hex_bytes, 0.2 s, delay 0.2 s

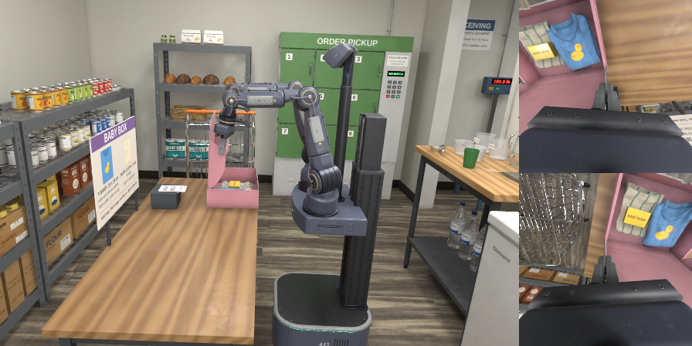R -156 411 1933, -16 99 -4, 33 1 -95, 2. L -143 411 1586, -16 99 3, -24 -1 -97, 2. Base. Camera 666, 1 30 95, 100 -4 0

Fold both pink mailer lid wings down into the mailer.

7F583F803815813926FFF7FF7C37F47D77FD6E1FF0800800800
